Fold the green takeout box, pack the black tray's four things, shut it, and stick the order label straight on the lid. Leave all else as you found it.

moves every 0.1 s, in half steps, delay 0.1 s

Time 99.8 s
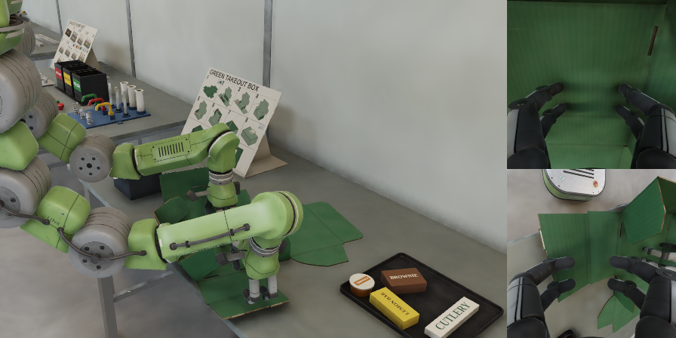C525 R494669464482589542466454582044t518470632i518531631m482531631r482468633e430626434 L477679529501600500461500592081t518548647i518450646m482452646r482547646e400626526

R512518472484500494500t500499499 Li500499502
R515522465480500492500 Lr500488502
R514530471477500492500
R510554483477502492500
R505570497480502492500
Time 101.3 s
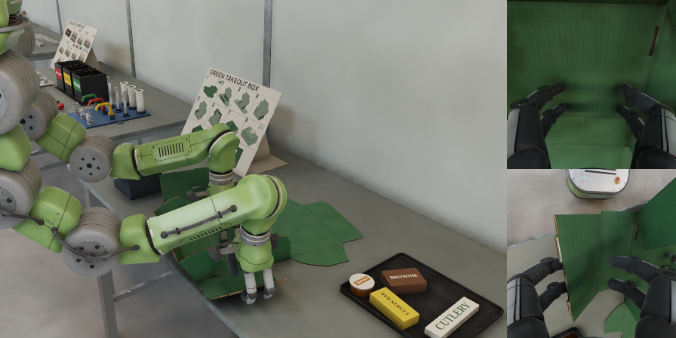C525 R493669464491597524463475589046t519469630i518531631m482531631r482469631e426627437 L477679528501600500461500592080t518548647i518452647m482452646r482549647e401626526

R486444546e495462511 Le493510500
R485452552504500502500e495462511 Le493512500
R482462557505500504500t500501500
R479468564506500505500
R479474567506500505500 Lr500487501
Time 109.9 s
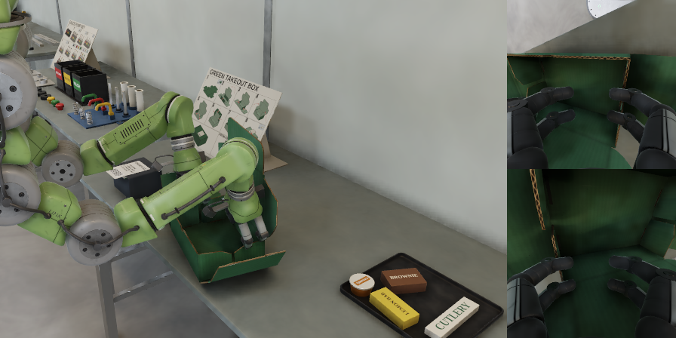C525 R492662504507591542456465583045t519470630i518531631m482531631r482469631e422627445 L461662532519593468466537586045t518530630i518469631m482469631r482531631e381632531

L513520505
L504526502
hold
Lt500505504
L497518495t500506505
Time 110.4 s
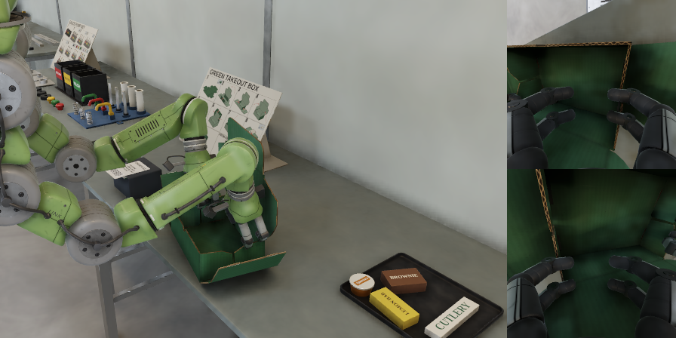C525 R492662503507591542456465583045t519470630i518531631m482531631r482469631e422627445 L465664534514593467464536586043t518528628i518469631m482469631r482530630e386630533

Lt500507505
R499512498t500502502i500497500m500497500r500503500 Lt500507506
R498468494t500509501i500491500m500491500r500508500e503486498 Lt500508506e486510498
R498424484t500512501i500488500m500488500r500512500 L495518496t500509506
R495412447t500511500i500488500m500488500r500512500 Lt500508506r500502501
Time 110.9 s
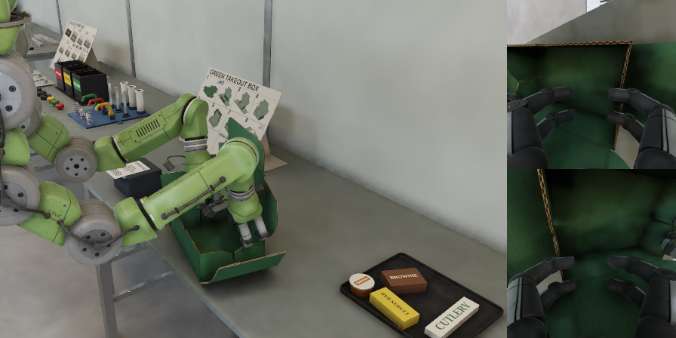C525 R492660503506591542456465582039t518473631i518528631m482528631r482472631e422627445 L465664534514594467464535586044t518529629i518469631m482469631r482530630e387630533

R488438410500496500500i500495500m500495500r500505500
R491466394494482492500i500496500m500496500r500505500 Lt500508505r500504502
R501484394486464483500t500497498i500493497m500493497r500507497
R509496413481450477500t500497500i500498500m500498500r500502500
R515502435478444476500t500500499i500497499m500498499r500502499 Lr500503502
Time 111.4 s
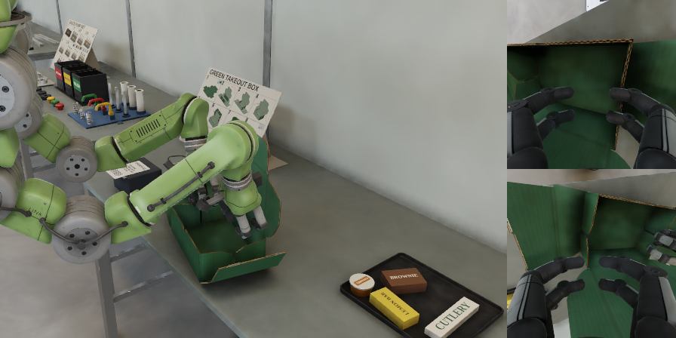C525 R491645482507591540443470577017t518483631i518516630m482516630r482484630e419622439 L465664534514594468465535587046t518530631i518469631m482469631r482530630e387630533

R517504448475440476500t500507497i500492496m500492496r500508496 Lt500507504r500504502
R519506455475440476500t500503500i500501501m500502501r500499501
R519506457475440479500
R519504457476438480500t500498502 Lt500507503
R517504458476438483500i500503501
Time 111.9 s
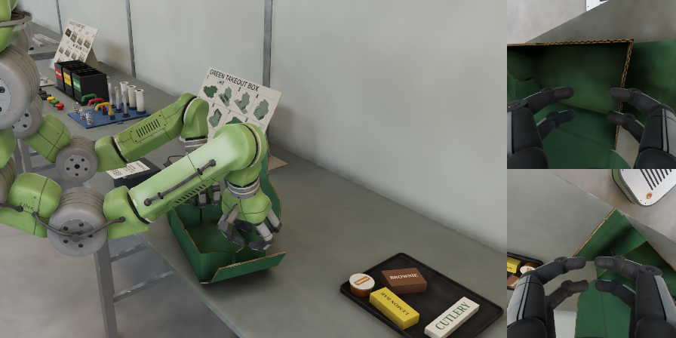C525 R495647467509596526408498539012t518485630i518513630m482514630r482486630e420616437 L465664534514594468464535587046t518531631i518469631m482469631r482530630e387630533

R517506458475438486500
R518508460475438486500
R519514462476438487500 Lr500504503
R522534469479446488500 Lt500506503
R524552478485456489500e496512498 Lr500505503
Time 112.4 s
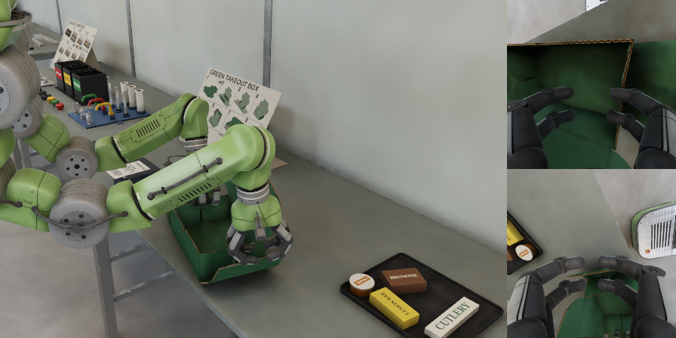C525 R501649455512599512403514482016t518484631i518516631m482516631r482484631e422612437 L465664534514594468464535587046t518531631i518469631m482469631r482530630e387630533

R520564493491474491500
R513564505497490492500
R511560512501498492500 Lt501505503
R510550510
R507534507502502496500 Lt501505502
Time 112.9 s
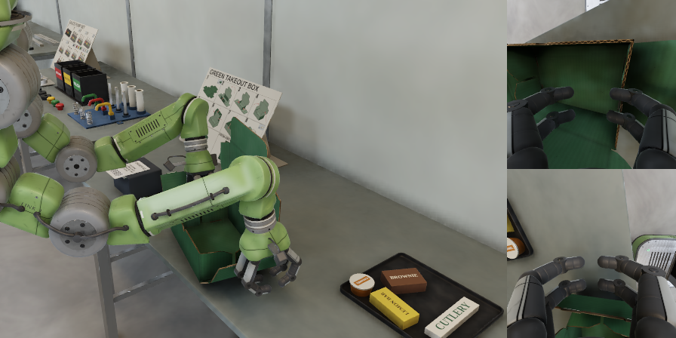C525 R506664453517598508410518460016t518484631i518516631m482516631r482484631e421617437 L465664534514594468464535587046t518531631i518469631m482469631r482530631e387630532

R503520505 Lr500506502
R500510503500500497500
hold
Lt500504503
L490520497493498500500r500507503
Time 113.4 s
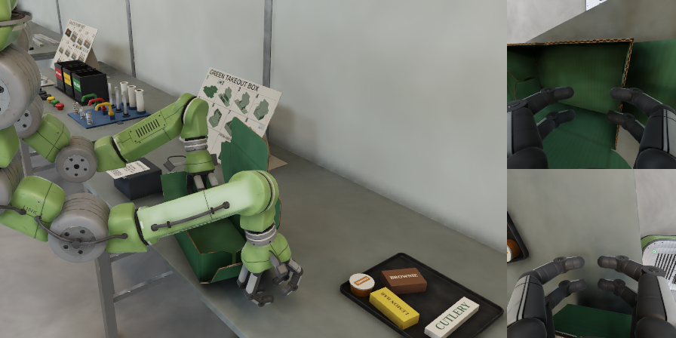C525 R507670454519598508410521461016t518484631i518516631m482516631r482484631e420620437 L465664534515594468465535587046t519531630i518469631m482469631r482530630e386630532

Lt500503502
hold
Lt500503502
R498498501
R496496501 Lt500503503
R494496499 Lt500503503
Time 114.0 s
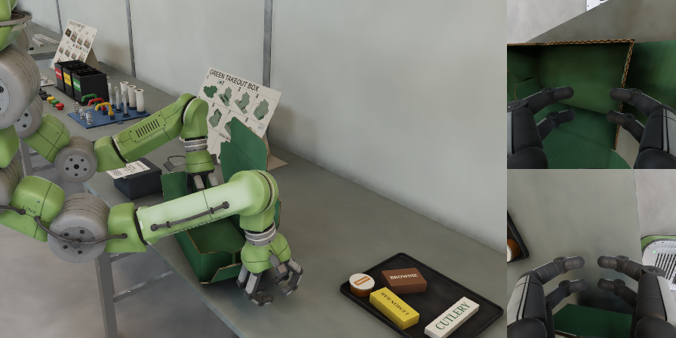C525 R507670454519598508410521461016t518484631i518516631m482516631r482484631e420620437 L465664534515594468464535586046t518531630i518469631m482469631r482530630e386630532

Lr500507504
hold
hold
R490488527500502497500 Lr500508503
R481476550502502496500
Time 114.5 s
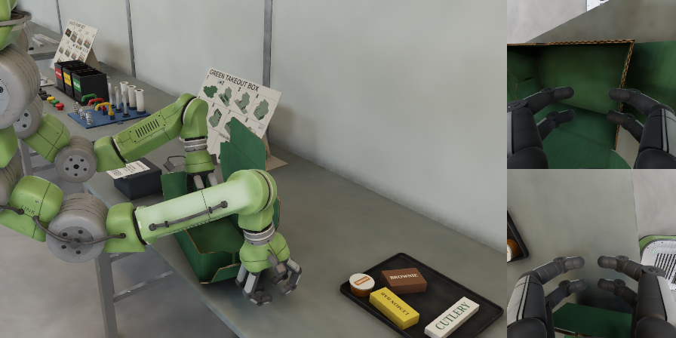C525 R506669454519598508410521461016t518484631i518516631m482516631r482484631e419620437 L465664534515594468464535586044t518529630i518469631m482469631r482531631e386630532

R478466559503500493500 Lt501504502
R480462558503500493500
R477464558503500493500
R477470561504500495500 L492520499
R477472561506500491500
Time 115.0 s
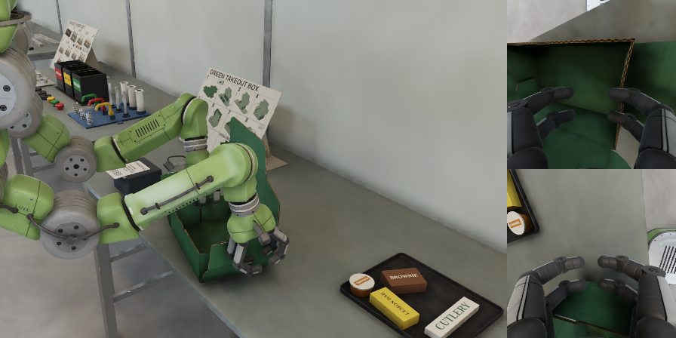C525 R501660469525596510412527462016t518484631i518516631m482516631r482484631e415619439 L465664534515594468464535586044t519529630i518469631m482469631r482532631e386630532

R478474562507500485500
R476480563509500479500m500499500 Lt500505503r500506504
R476484563512500475500
R478492559512500472500
R484498553514500468500 Lr500506503
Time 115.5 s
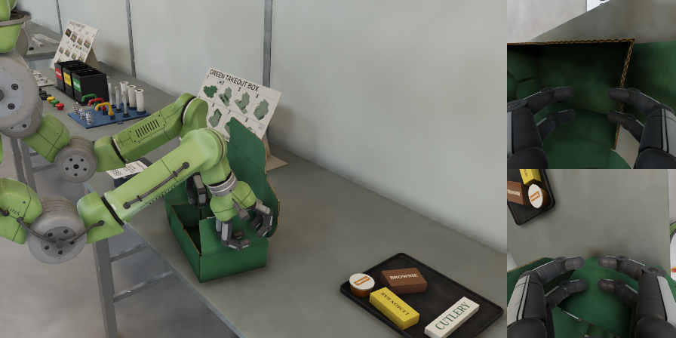C525 R495654485541590517418545465016t518484631i518516631m482516631r482484631e408622439 L465664534515594468464535586044t518529630i518469631m482469631r482531631e386630532

R487506541516500467500
R492516527516500467500
R496528512509500479500m500501500
R501538502503500490500 Lt500506503
R503546498500500497500 Lr500505502
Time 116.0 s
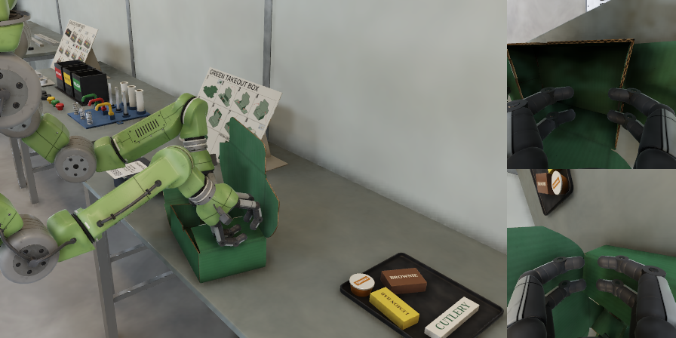C525 R493656493561575526431566471016t518484631i518516631m482513629r482484631e396628432 L465664534515594468464535586044t518529630i518469631m482469631r482532631e387630532

R505550497
R504550495m500504502
R504552495497500500500m500505502
R504550495489500495500 Lr500505502
R503546493479500491500m500506503
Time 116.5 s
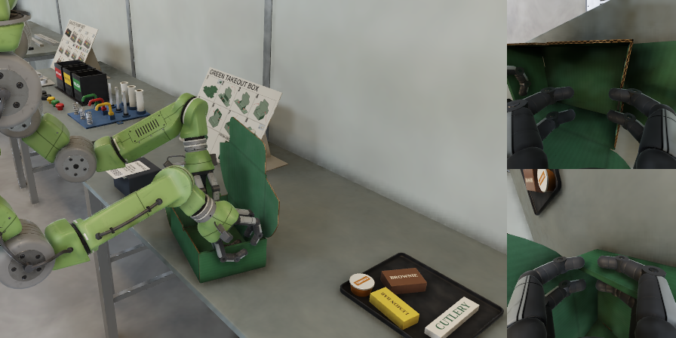C525 R494668493561575526432567470016t518484631i518516631m482514629r482484631e394630431 L465664534515594468464535586045t518530630i518469631m482469631r482531631e386630533

R504528492469500488500
R504524488464500487500m500507504
R507522485461502483500m500509505
R510522483462504481500i500501500m500512507
R510526483472504485500m500514508
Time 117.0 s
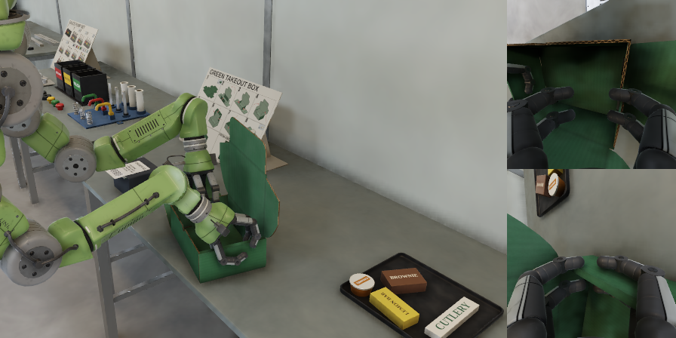C525 R494670493568572509439564453015t519484631i518515631m482509626r482484631e397630432 L465664534515593468464536586045t518530630i518469631m482469631r482531631e387630533

R508530484m500516509 Lt501504503
R508528487495502496500i500501500m500513506 Lr500504502
R507534483499502498500 Lr500504501
R507538483
R507540483498502497500
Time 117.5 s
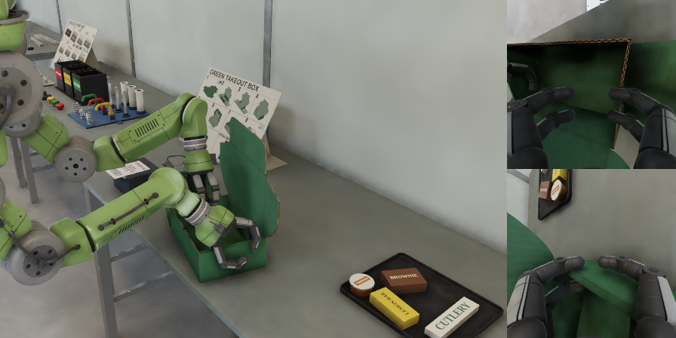C525 R494672492570571505440563451016t519484631i518516631m482514631r482484631e398630433 L465664534515593467465536586044t519529630i518469631m482469631r482531631e387630533

R507538483m500513504
hold
Rt500501500m500514504 Lt500505503
hold
R506532484498502497500m500515505 L494512495t500499502i500503500m500503500r500499501
R503534490518502504500 L493468497t500493502i500509500m500508500r500492501
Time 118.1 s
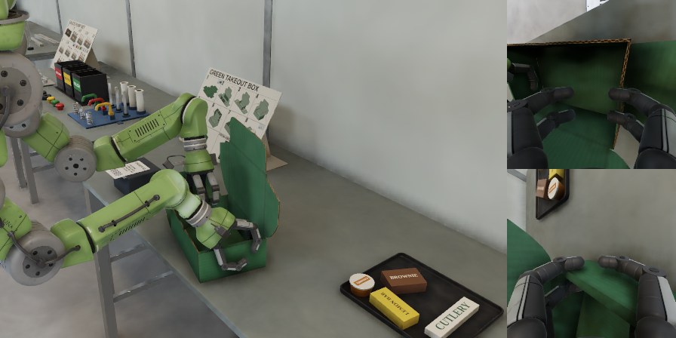C525 R494673492569572506439563451017t519484631i518517631m482514630r482484631e398630433 L465664534515593467465536586044t518529630i518469631m482469631r482532631e387630533

R500532497536502513500m500515505 L492422506t500489501i500512500m500512500r500488500
R499520498530502508500i500499499 L486402539498500497500t500490500i500512500m500512500r500487499
Rm500501499 L472420571500504497500t500493499i500505500m500505500r500494499
Rt500501499i500498499m500506500r500502499 L463450590507520493500i500505500m500505500r500494500
Rt500506497i500491496m500498498r500509496 L461476594516540488500t500501497i500510495m500510495r500490495
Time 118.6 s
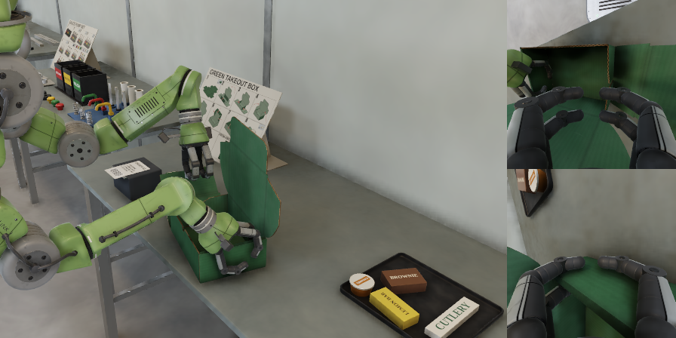C525 R494675492563576519433565464015t519484631i518516630m482527635r482484631e396631431 L460647544515593466467537587019t518517631i518482631m482482631r482519631e387621536

Rt500510494i500485492m500488495r500515491 L468496579523554484500t500504500i500502500m500502500r500498500
Rt500511493i500483490m500481492r500517489 L476502559527560483500t500502500i500501500m500500501r500499500
Rt500505497i500491495m500487491r500509495 L479504547528562485500t500494499i500506498m500506498r500493498
Rt500500501i500499501m500499496r500498503 L481504543528562488500t500498501i500498501m500498501r500501501
Rt500497502i500502502m500506500r500492506 L480506541526562489500t500499501
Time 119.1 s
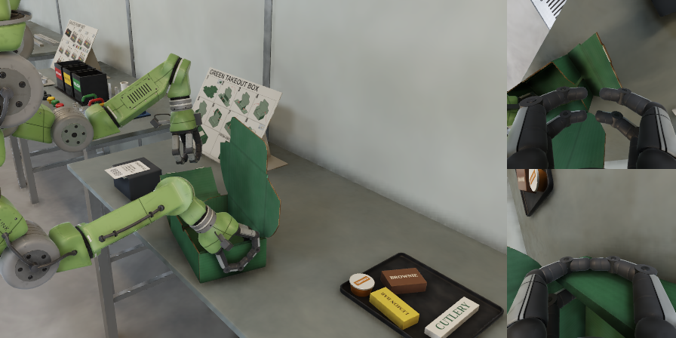C525 R494675492563576519433565464000t519493626i518505625m482514627r482500621e396631431 L453646562514597479519518597011t518515629i518489629m482488629r482511629e383613538

Rt500496503i500504503m500508503r500491506 L481504543526562492500r500505502
Rt500496502i500506503m500507503r500492504 L481506543527562493500
Rt500496502m500506502r500494503 L483506542528562495500
Ri500505501m500505501r500495501 L482510540527562496500
Rt500498501i500503501m500504501r500497501 L484516540526562499500
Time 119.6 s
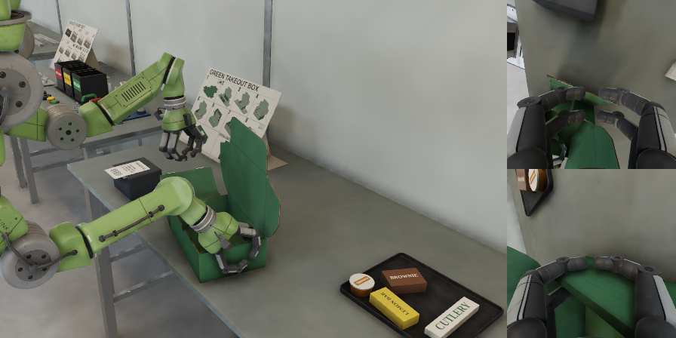C525 R494675493563576519433565464007t519487629i518511629m482523629r482489629e396631432 L448647574513599495569494572016t518516631i518484631m482484631r482516630e380611537

Rt500498501i500503501m500503501r500497501 L492534537523556498500
L499552530520544498500
L508564519514526495500
Rt500501499i500499499m500498499r500502499 L513566508508510494500
Rt500503498i500497498m500496498r500504498 L517558503505500494500
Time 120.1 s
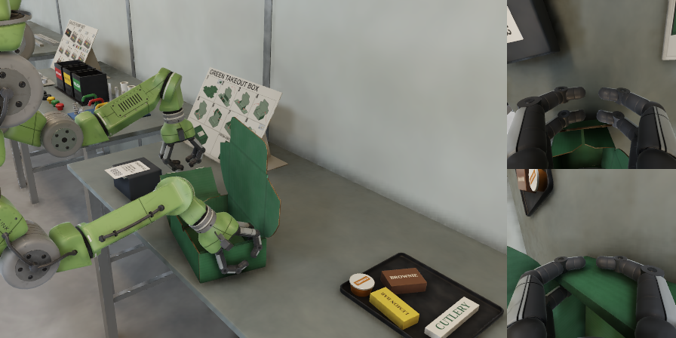C525 R494675493563576519433565464012t519485630i518514630m482527630r482486630e396631432 L447659582516599506591483539016t518516631i518484631m482484631r482516630e377615536

Ri500496498m500495498 L514550500504498495500
Rt500503499i500496499m500496499r500504498 L509536499
L504522499500500497500
Rt500501500i500499500m500499500r500501500 L504508499
Rt500499501i500501501m500502501r500498501 Le492470496
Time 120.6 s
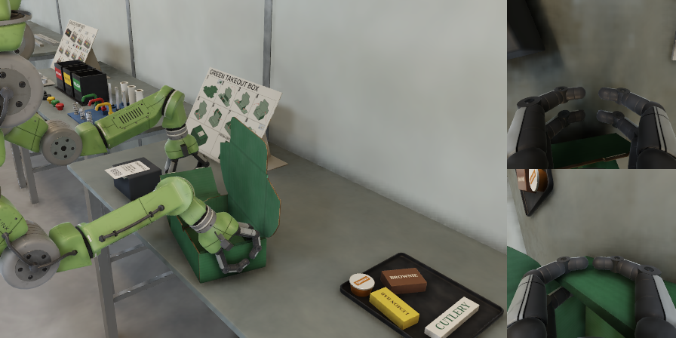C525 R494675493563576519433565464004t519489628i518509628m482522628r482491627e396631432 L450669583519598508590480539016t518516631i518484631m482484631r482516630e376620535

Rt500498501i500503501m500504501r500497502 Le492468496
Rt500497501i500504502r500496502 L499500498
Rm500504501
Rt500498501i500503501r500497501 L502498496
L510490476502500496500
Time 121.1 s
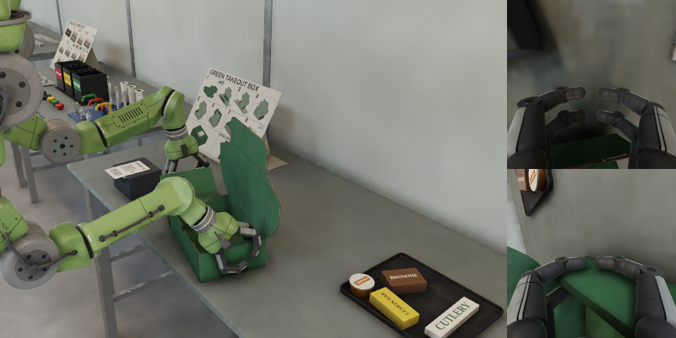C525 R494675493563576519433565464011t519486630i518513629m482526629r482487629e396631432 L450669583519598508590480539016t518516631i518484631m482484631r482516630e375619535

Ri500501500r500499500 L521478453503498493500
Rt500501499i500498499m500498499r500502499 L525468445503498493500
Rt500503498i500496498m500496499r500504498 L526462447504500495500
Rt500504498i500494497m500494498r500506497 L528462446502500496500
L528468443501500494500
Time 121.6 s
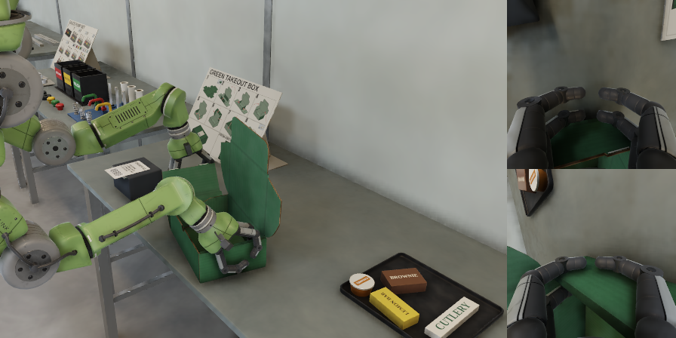C525 R494675492563576519433565464008t519487629i518512628m482524629r482488629e396631432 L456662571523597511589474538016t518516631i518484631m482484631r482516630e374619532

Ri500498499r500502499 L529472440503500490500
Rt500499501i500501501m500501501r500499501 L529476440507500485500
Rt500498501i500503502m500503501r500497502 L529478440508500480500
Rt500497501i500504502m500504502r500496502 L529482440509500474500
Rm500504501 L528490443512500472500
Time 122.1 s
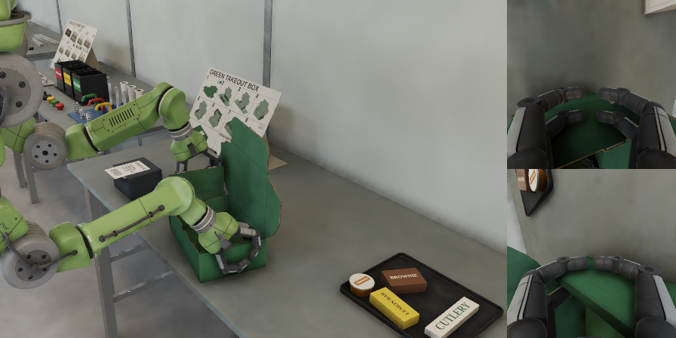C525 R494675492563576519433565464006t519488629i518510628m482523629r482490628e396631432 L464655556536592516584461537016t518516631i518484631m482484631r482516630e372619528

Rt500498501i500503501m500503501r500497501 L526498450514500468500
Rm500503501 L521508463515500465500
Ri500502501r500498501 L514516475513500466500
Ri500499500m500500499r500501500 L508528487508500477500
Rt500501499i500497499m500497499r500503499 L503538498505500489500
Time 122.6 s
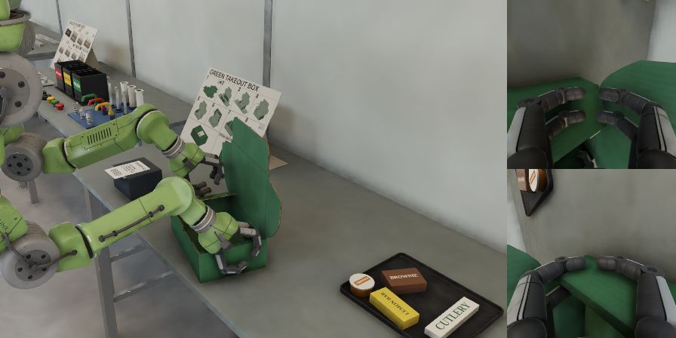C525 R494675492563576519433565464012t519486630i518514630m482527630r482486630e396631432 L470655546559576526570435530016t518516631i518484631m482485630r482516630e360625524

Rt500503498i500496498m500495498r500504498 L502544506m500499501
Ri500496498r500504498 L500548507
Ri500498499r500502499 L500552507m500497502
L497552507503500500500m500496502
Rt500499501i500501501m500501501r500498501 L496552508511500505500m500494503
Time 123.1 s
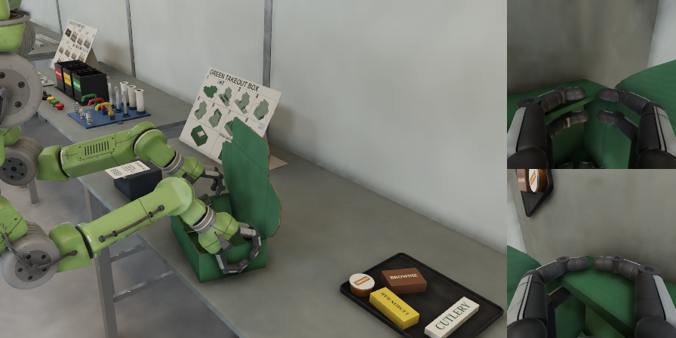C525 R494675492563575519433565464005t519488628i518510628m482522628r482490628e396631432 L470665546561574526568433530016t518516631i518484631m482488629r482516630e356628524

Rt500498501i500503501m500503501r500497501 L497546510521500509500
Rm500504501 L495532511531500512500m500493503
Rt500498501i500503501r500497501 L493526515536500516500m500491504
R500516497i500503501m500503501 L493524517539498517500m500489505
Rt500498501i500504502m500492501r500496502 L492524520540498516500m500486507
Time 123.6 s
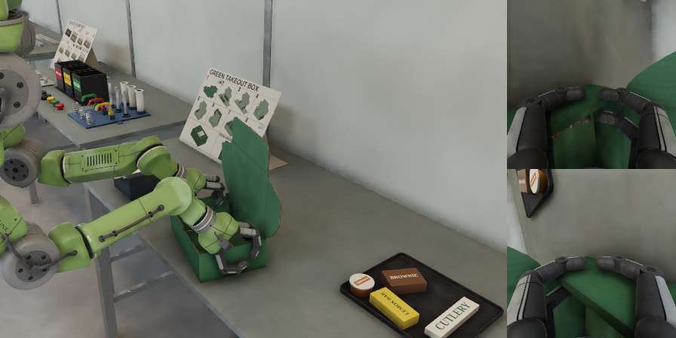C525 R494675492563575518433565464010t519486630i518513629m482526629r482487629e396631432 L470669546556573539574435517016t519517631i518485631m482492626r482516630e358629524

Ri500504502m500490501 L493528522530496511500t500499500m500484509
L492532520516496506500i500499500m500482510
Ri500502501 L492538520507498503500i500499500m500481509
L491544521504498502500m500480509
L492542520504498499500m500481507
